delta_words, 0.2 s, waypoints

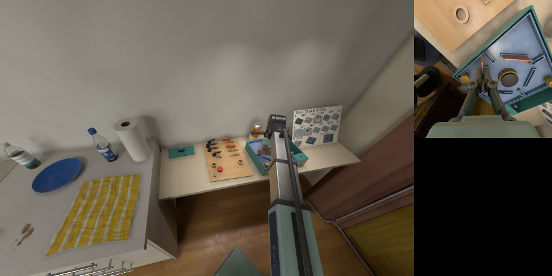R 351 657 557, 0 100 0, 40 0 92, 3. Base. Camera 789, 0 70 72, 100 0 0

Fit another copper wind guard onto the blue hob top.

R right 40 down 18 near 12 cw 5 close 3 B500500500
